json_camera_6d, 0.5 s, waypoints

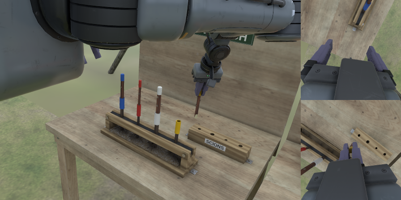R 189 -33 984, -11 65 75, 99 1 14, 11. L -254 -176 1094, 34 91 25, -40 38 -84, 94. Base. Camera 627, 6 -90 -43
{"right": {"position": [0.189, -0.033, 0.984], "rotation": [-0.084, -0.762, 0.642, 0.990, 0.008, 0.140], "gripper": 0.011}, "left": {"position": [-0.254, -0.176, 1.094], "rotation": [0.855, -0.182, -0.486, -0.395, 0.379, -0.837], "gripper": 0.094}, "base": [0.000, 0.000, 0.000]}

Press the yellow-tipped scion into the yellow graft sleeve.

{"right": {"position": [0.124, -0.052, 0.881], "rotation": [-0.589, -0.649, 0.481, 0.743, -0.203, 0.637], "gripper": 0.000}, "left": {"position": [-0.253, -0.176, 1.094], "rotation": [0.855, -0.181, -0.486, -0.395, 0.380, -0.837], "gripper": 0.094}, "base": [0.000, 0.000, 0.000]}
